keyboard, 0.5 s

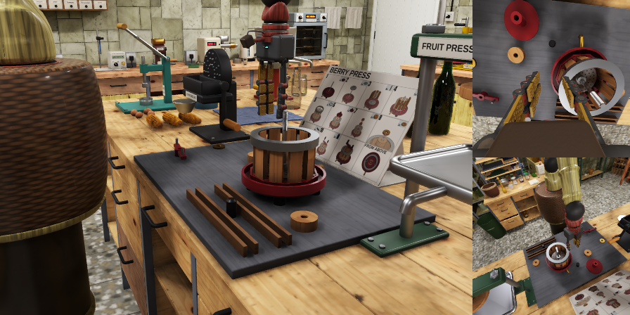R 92 214 1059, 0 100 0, 56 0 -83, 46. Base. Camera 1234, 0 31 95, 100 0 0

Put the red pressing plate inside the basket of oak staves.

> d44 f47 w102
